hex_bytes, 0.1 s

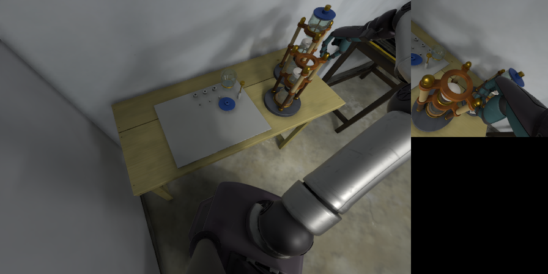R 486 462 599, -3 100 6, -48 -7 87, 10, tips 9 34 123, 21 60 125, 6 57 125, -10 43 56, -22 41 51. Camera 749, 0 89 45, 100 0 0

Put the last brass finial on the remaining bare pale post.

8068097E1800800800FFF7CD75C85880F87C83880883F81B800800800800800800
